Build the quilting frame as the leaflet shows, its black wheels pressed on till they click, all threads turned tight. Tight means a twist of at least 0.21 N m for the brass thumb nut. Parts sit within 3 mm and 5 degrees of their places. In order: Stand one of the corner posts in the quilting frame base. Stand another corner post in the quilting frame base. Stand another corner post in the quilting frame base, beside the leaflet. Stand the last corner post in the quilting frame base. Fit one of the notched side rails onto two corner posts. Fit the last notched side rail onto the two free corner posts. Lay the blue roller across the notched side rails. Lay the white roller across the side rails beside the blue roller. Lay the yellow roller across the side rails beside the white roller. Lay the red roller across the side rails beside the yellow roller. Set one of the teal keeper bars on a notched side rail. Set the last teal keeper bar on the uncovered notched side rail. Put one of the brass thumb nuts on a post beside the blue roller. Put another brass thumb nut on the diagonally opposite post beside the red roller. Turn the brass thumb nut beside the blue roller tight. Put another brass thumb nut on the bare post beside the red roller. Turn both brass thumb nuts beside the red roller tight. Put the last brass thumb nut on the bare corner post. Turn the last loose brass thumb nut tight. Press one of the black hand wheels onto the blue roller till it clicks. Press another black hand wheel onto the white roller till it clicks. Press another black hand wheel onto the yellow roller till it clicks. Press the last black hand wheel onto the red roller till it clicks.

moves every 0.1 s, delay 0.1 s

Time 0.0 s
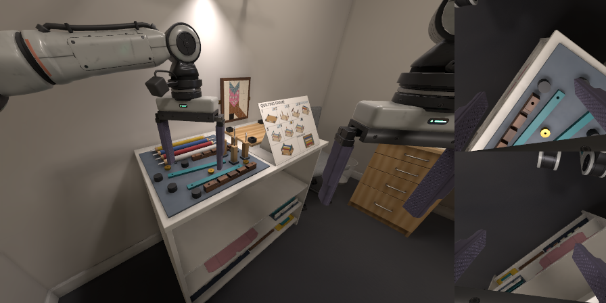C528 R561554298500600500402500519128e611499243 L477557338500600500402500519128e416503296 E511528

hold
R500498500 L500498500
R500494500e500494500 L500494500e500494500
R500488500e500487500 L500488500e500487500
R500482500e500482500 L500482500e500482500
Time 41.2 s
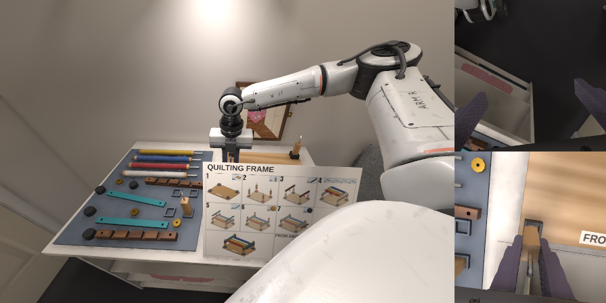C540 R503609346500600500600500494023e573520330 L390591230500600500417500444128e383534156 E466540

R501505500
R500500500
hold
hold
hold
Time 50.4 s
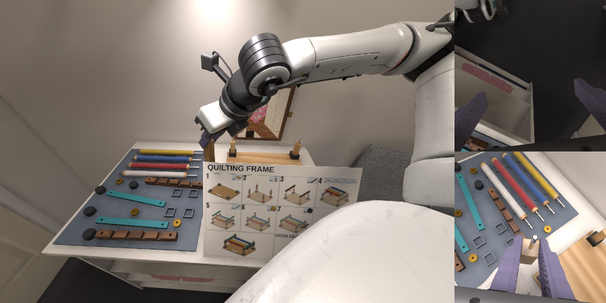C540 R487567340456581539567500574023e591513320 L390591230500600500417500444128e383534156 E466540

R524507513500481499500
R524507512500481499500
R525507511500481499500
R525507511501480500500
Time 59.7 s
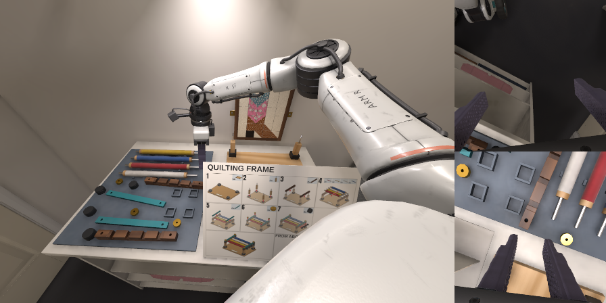C540 R469608356495600494491506599038e536519332 L390591230500600500417500444128e383534156 E466540

R461521494505514496500
R476521496504509497500e471517493
R489516499502505499500
hold
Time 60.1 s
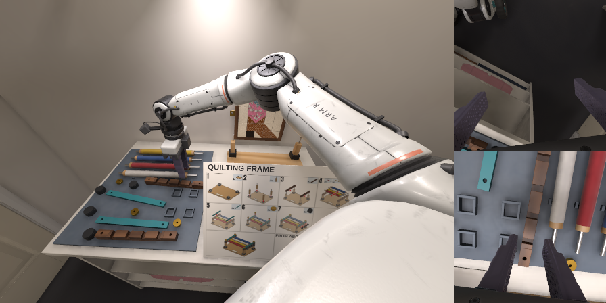C540 R455617353501600500509500600038e521526328 L390591230500600500417500444128e383534156 E466540

R500501500
R500499500
hold
R500506500
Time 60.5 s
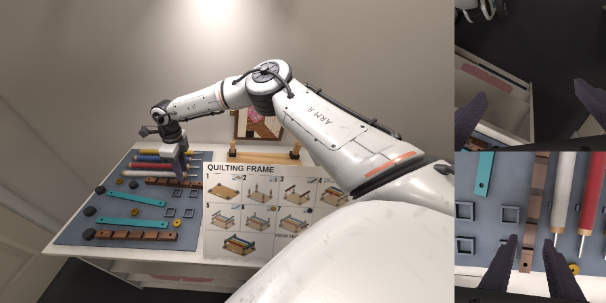C540 R454618353500600500510500599038e521526328 L390591230500600500417500444128e383534156 E466540

R501517500
R501524500
R500524500
R500521500
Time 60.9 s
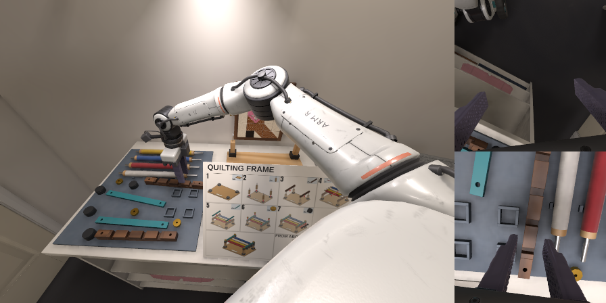C540 R454625353500600500510500599038e520531329 L390591230500600500417500444128e383534156 E466540

R500519500500500500462
R500513500
R499506500
R500502500
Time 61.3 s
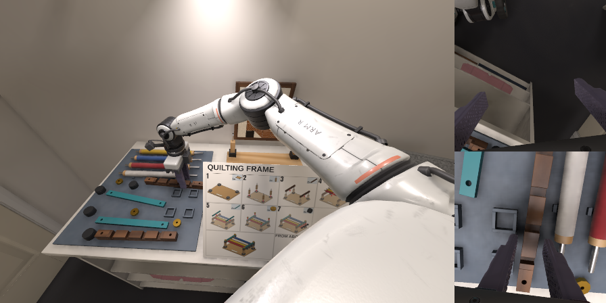C540 R454632353500600500510500599038e519534328 L390591230500600500417500444128e383534156 E466540

hold
hold
hold
hold
R502484500500499500500
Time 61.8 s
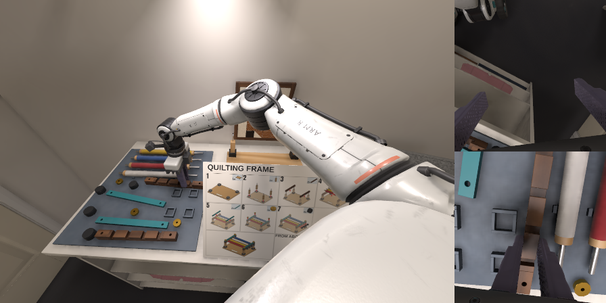C540 R454632353500600500510500599021e519534329 L390591230500600500417500444128e383534156 E466540

R505468501500497500500
R513456504500494501500
R524455505499490500500
R534459508499487500500
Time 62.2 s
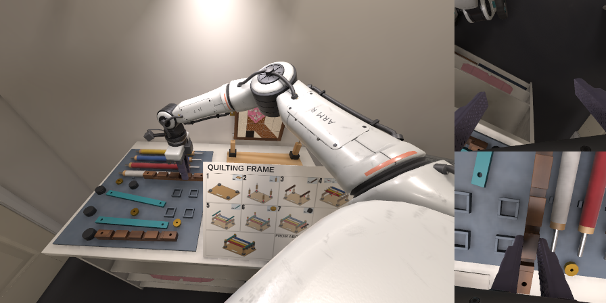C540 R460616354500600500501500600021e528524331 L390591230500600500417500444128e383534156 E466540

R540466509500485500500e541476505
R545471510500484500500e544480503
R547474510500483499500e545486501
R549479511499482499500e545492500
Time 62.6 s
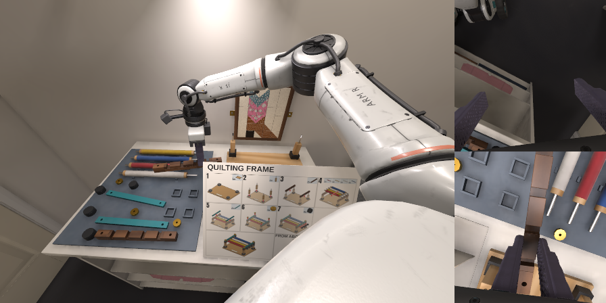C540 R479602359499600501477499597021e547515332 L390591230500600500417500444128e383534156 E466540

R550481511499482499500e546495498
R552483511500483500500e547497495
R552485511500483500500e546502493
R552487511500482499500e545511493
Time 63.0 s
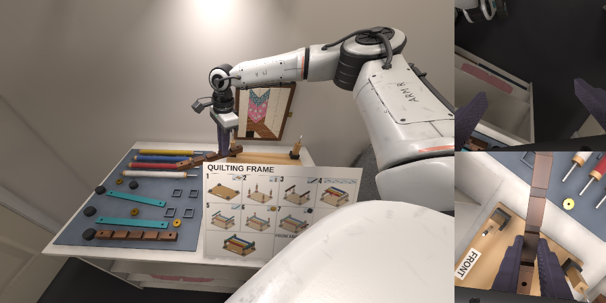C540 R501595363499600500452499588021e568514330 L390591230500600500417500444128e383534156 E466540

R551487512500482499500
R552489512500483499500
R552489512500482499500
R553490512500482499500
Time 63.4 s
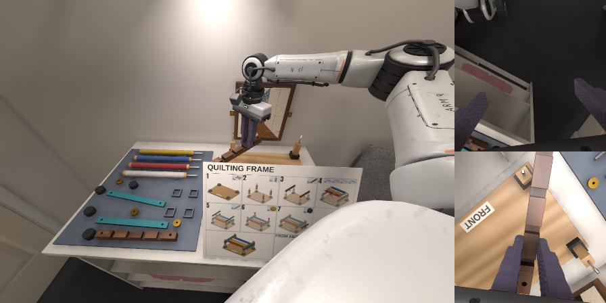C540 R524590368500600500430499571021e586520325 L390591230500600500417500444128e383534156 E466540

R553491512500482500500
R553492511500482500500
R552493511500482499500
R552494512500482499500
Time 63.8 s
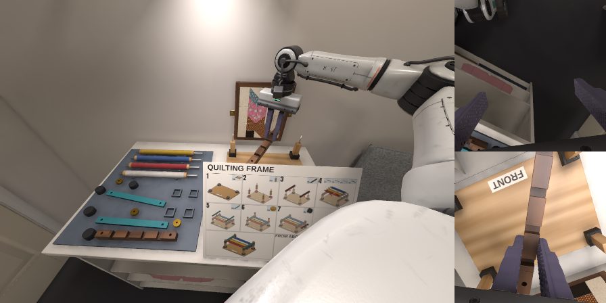C540 R547586373499600500413499550021e599526318 L390591230500600500417500444128e383534156 E466540

R553495513500482499500
R553497512500482499500
R553500512500482499500
R551506512500483499500
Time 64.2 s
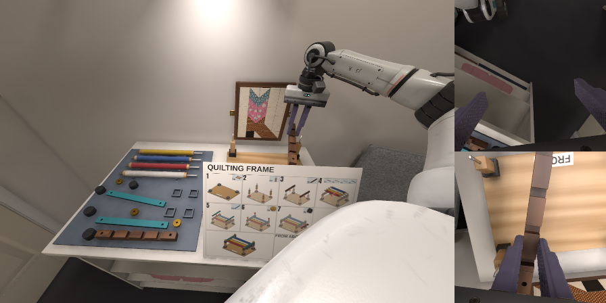C540 R570585378499600500403499525021e606531313 L390591230500600500417500444128e383534156 E466540

R547513511500484499500
R533518507500488499500
R518520504501493500500
R506513502501496500500
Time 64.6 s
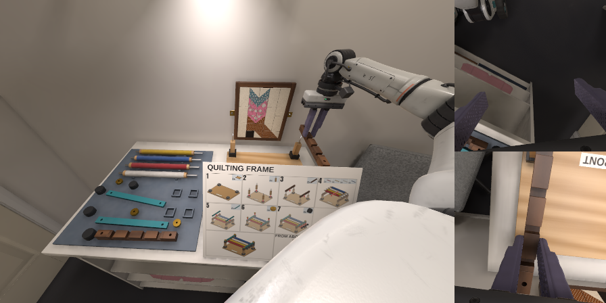C540 R585592381499600500400499507021e609534311 L390591230500600500417500444128e383534156 E466540

R501504501
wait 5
R499500500
hold
hold
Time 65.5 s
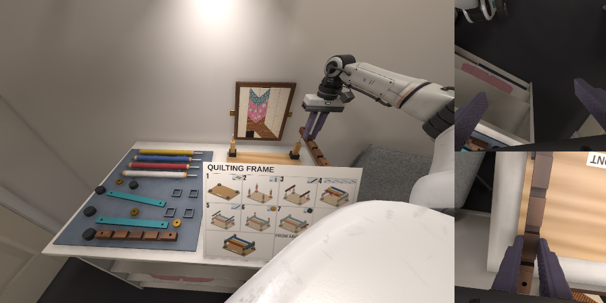C540 R586593382500600500400499505021e609535311 L390591230500600500417500444128e383534156 E466540

hold
R500504499499501500500
R500509499
R500512499500501500500
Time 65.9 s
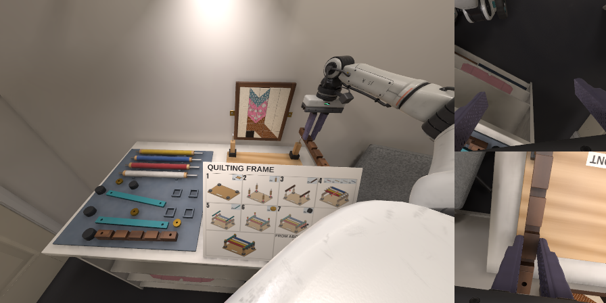C540 R586595382500600500400500506021e609535311 L390591230500600500417500444128e383534156 E466540

R500512499
R501511500
R500510500
R500506500
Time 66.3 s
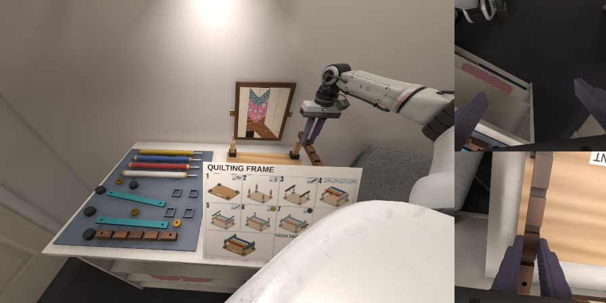C540 R586600381499600499400499507021e609536311 L390591230500600500417500444128e383534156 E466540

R500503501
hold
hold
R500507501
R500513501
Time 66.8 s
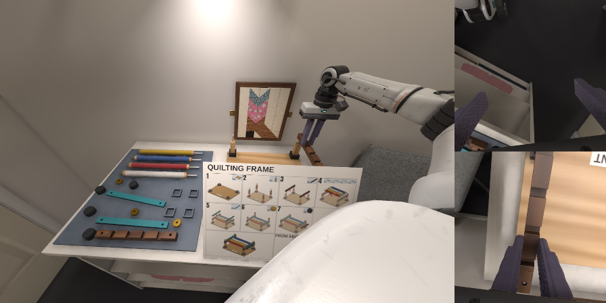C540 R585601381500600499400500507021e609536311 L390591230500600500417500444128e383534156 E466540

R501516501
R501517499501500500513
R502517498
R502516498
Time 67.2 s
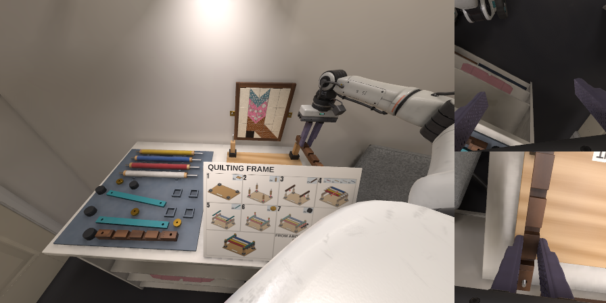C540 R585603383500600501400500506021e610536311 L390591230500600500417500444128e383535157 E466540

hold
hold
hold
hold
hold
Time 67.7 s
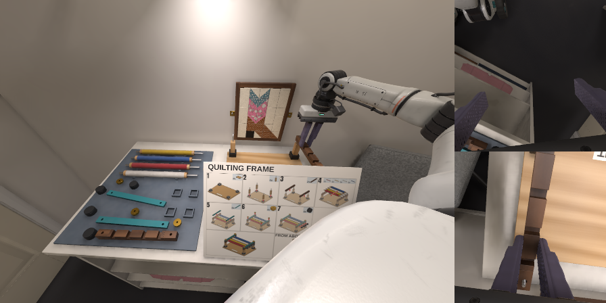C540 R585604383500600501400500506025e610537311 L390591230500600500417500444128e383535157 E466540

R501506500
R500498498500500500500
R500496499 L501501502500499500500
R499487500 L507505514500495500500e496486513
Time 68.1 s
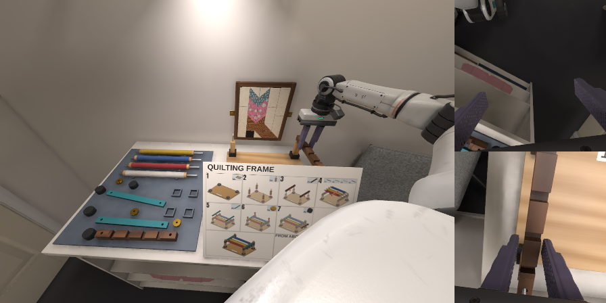C540 R586607381500600500400500506034e610537310 L390591230500600500417500443128e383534157 E466540

R497477498 L514509528500490500500e490479527
R488476488 L518511539500485500500e488473543
R479480477 L523514545500483500460
R472486469 L524514547501482500460
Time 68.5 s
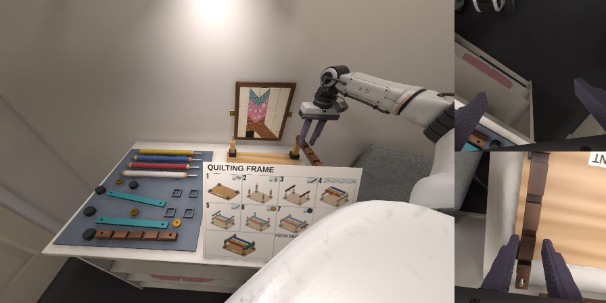C540 R582598378500600500400500506034e612537308 L396595243500600499428499430128e378523174 E466540

R466490465 L525515547501482499460
R464493463 L524515547501482499500
R465495462 L524515549501482500500
R465496461 L525515549501482500460e509494558
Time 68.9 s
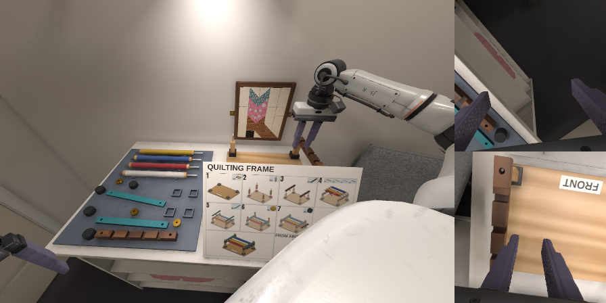C540 R568593363501600501400500507034e614539304 L407601263500600499450499414098e378517200 E466540

R464496461 L525515548501482500460e513497556
R464496462 L524516548501482500460e516501553
R464497462 L524517548502482499460e518506549
R464497462 L523519546502483499500e520510546
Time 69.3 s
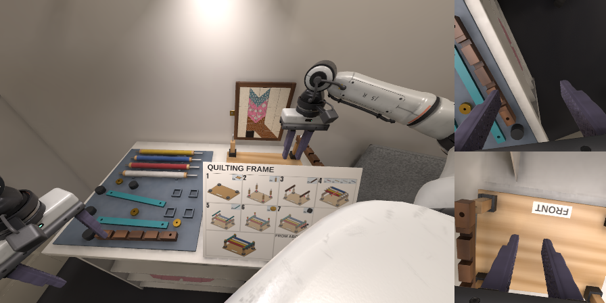C540 R553592347501600501400500507034e613539306 L417608284500600499474499403082e385518224 E466540

R466497464 L521521542501484500469
R473497471 L516522532501487500500
R480499479 L510520520501492500500
R489499488 L504512509501496500500
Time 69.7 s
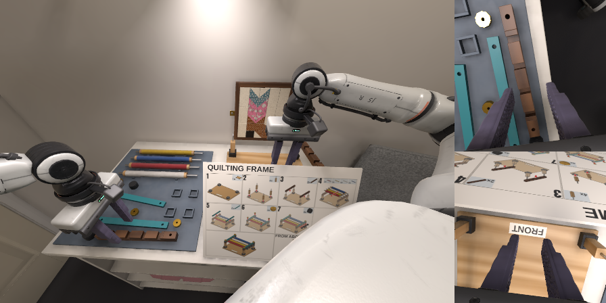C540 R540591333500600501400500507034e610535310 L425617299500600499495499400048e393523238 E466540

hold
hold
hold
hold
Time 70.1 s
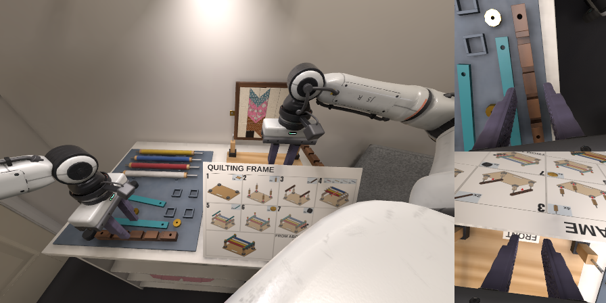C540 R538590331500600500400500507034e609535310 L426619301500600500498500400040e393524239 E466540

hold
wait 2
R500501500 L500501500
hold
hold
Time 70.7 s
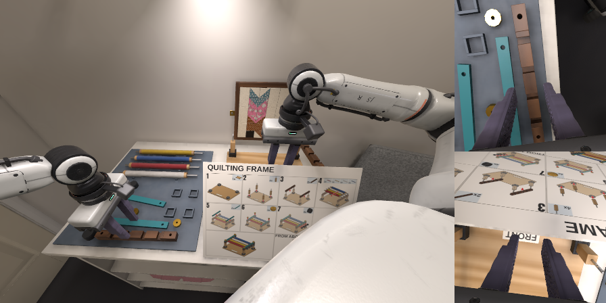C540 R538591331500600500400500507034e610535310 L426619301500600500498500400040e393524239 E466540

hold
L500510500
L500521501
L500525500
L500523501
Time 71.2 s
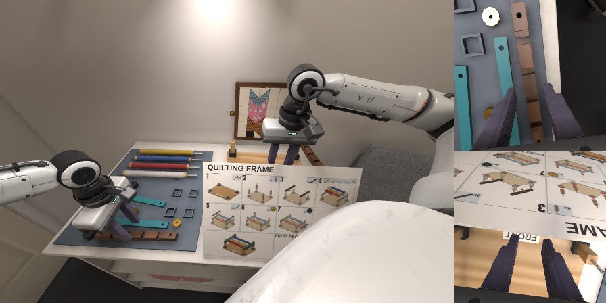C540 R538591331500600500400500506034e610535310 L426625301500600500498500400040e393528240 E466540

L500520500
L500517500501500500460
L500511500
hold
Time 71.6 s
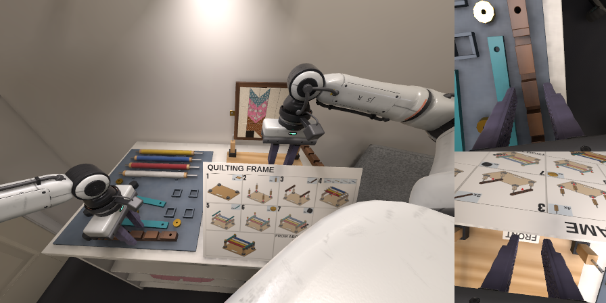C540 R538591331500600500400500506034e610535310 L426633301500600500498500400040e394533241 E466540

hold
hold
hold
hold
